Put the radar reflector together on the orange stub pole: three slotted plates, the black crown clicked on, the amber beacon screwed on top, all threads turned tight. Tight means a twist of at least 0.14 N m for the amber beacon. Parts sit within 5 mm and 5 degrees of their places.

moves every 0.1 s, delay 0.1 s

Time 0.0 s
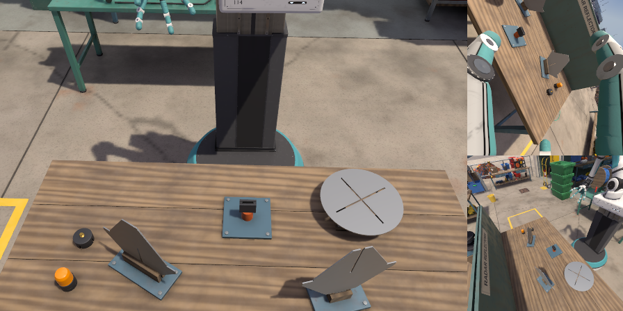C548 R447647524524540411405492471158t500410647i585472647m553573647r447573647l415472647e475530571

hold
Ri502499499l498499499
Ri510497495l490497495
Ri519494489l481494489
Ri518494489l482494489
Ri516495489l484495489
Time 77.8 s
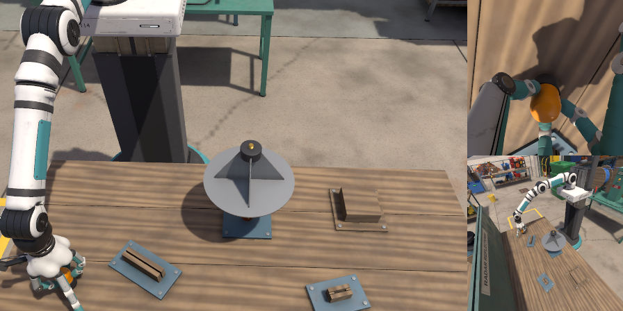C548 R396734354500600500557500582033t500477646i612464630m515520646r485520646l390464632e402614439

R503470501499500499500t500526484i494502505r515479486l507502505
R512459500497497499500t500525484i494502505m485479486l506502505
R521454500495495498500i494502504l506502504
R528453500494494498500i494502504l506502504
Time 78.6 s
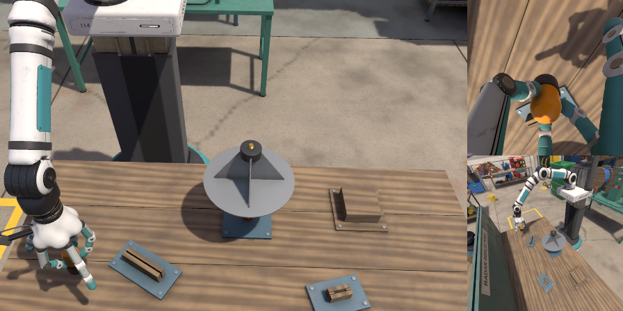C548 R411703353504599487547509588032t500478645i597469641m514520646r486520646l404469642e408580443

R534458504491492499500i494502503l504501502
R535459505490492499500
R535460506490492499500
R536460507491492499500r515479485l502501501
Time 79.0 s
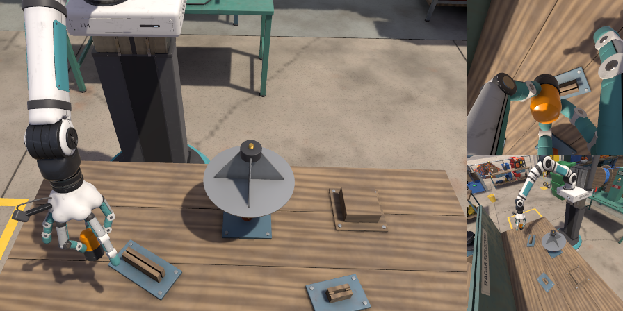C548 R428684354508596472535524591032t500478645i589471645m514520646r486520646l409470644e416559454

R537461509492492500500
R538463511492492501500
R538465512493491501500
R539466514494491502500
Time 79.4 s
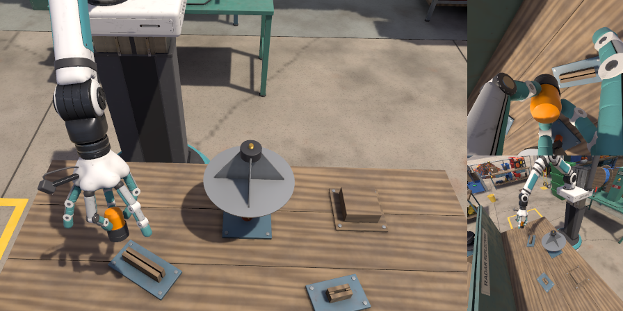C548 R443669357511592462525534591032t500478645i589471645m514520646r486520646l410471645e420550461

R540468515495491502500
R541470518497490503500
R541472520499490504500
R541475522501490505500
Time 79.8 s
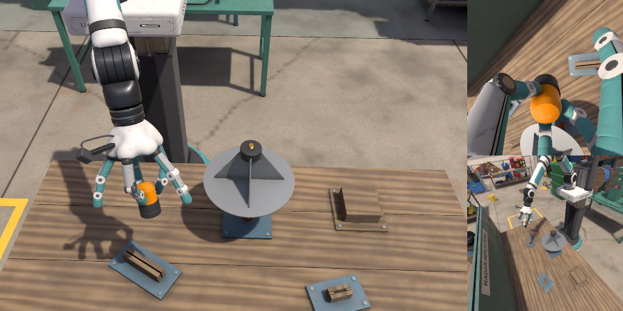C548 R461656363514589457511541590032t500478645i589471645m514520646r486520646l410471645e426542471

R542478525502490506500
R542481527505490506500
R542484529507489506500
R541489531509488507500
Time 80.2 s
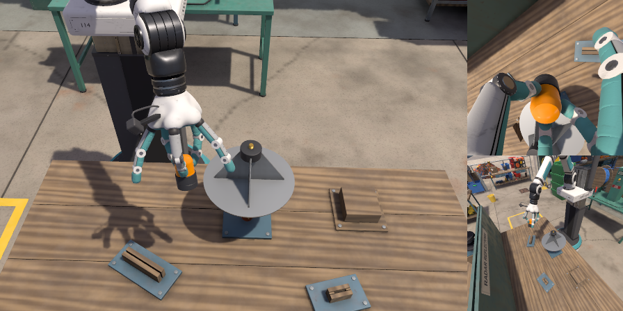C548 R482646375511593464492537593032t500478645i589471645m514520646r486520646l410471645e434539478

R540493534511488507500
R537498535513488507500
R535502536513488506500
R532508537513489505500
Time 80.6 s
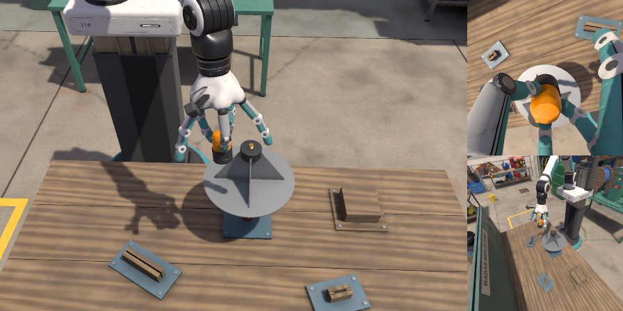C548 R497644388506598479474522594032t500478645i589471645m514520646r486520646l410471645e440541479

R529513536513489505500
R523514530510491504500
R516512523507493502500
R507506513
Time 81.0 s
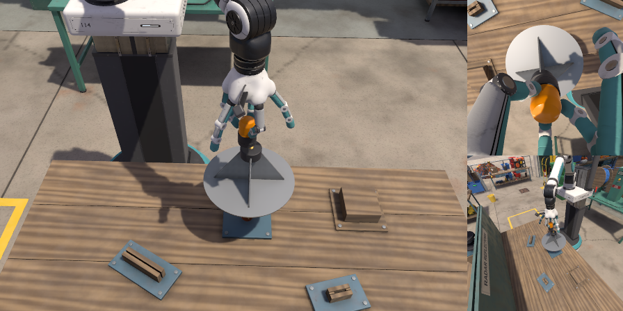C548 R510649403500600497458503591032t500478645i589471645m514520646r486520646l410471645e449547478

hold
hold
R499499501
hold
